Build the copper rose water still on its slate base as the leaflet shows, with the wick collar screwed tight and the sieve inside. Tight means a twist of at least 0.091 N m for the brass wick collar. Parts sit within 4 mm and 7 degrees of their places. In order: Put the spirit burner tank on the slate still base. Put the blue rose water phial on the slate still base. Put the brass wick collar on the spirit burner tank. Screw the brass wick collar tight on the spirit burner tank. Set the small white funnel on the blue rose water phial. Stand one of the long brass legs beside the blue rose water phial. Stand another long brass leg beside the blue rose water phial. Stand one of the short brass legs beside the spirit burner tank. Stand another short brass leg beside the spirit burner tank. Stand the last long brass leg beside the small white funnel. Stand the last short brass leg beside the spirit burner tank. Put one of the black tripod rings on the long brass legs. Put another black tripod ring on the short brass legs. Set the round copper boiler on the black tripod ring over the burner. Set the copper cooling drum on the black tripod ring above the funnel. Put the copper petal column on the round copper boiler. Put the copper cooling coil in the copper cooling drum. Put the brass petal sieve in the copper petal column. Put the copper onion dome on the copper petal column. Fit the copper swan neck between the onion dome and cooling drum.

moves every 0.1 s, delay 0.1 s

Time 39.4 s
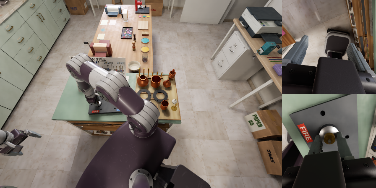C560 R418708349499600500480500598037e445588330 L353672269499600500556500583094e398568243 E445560

R501499499500445500500
R501499499500445500500
R501499500500450501500
R501499500500468501500
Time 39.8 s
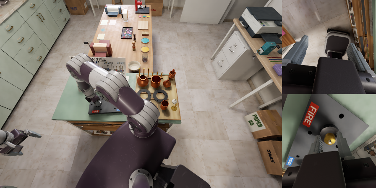C560 R418708348499600500415499552037e446589330 L353672269499600500556500583094e398568243 E445560

R501499500501489500500
hold
R500499499500500500500
hold
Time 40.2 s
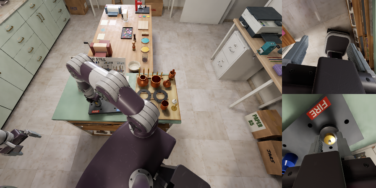C560 R418708349499600500406499535037e445588330 L353672269499600500556500583094e398568243 E445560

hold
R501499500500500500464
hold
hold
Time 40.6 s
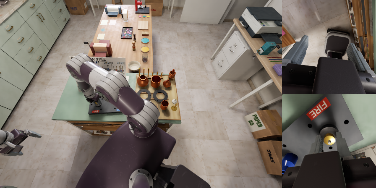C560 R417708349499600500406499535025e445589330 L353672269499600500556500583094e398568243 E445560

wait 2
R501500499
R501501499500504500500
R501501499500522500500
R501501499500541500500
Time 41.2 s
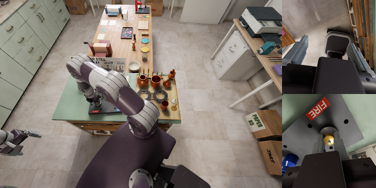C560 R417708349499600500409499541025e445589330 L353672269499600500556500583094e398568243 E445560

R501501499500550500500
R501501499500552500500
R501501499499553500500
R501501499499553500500
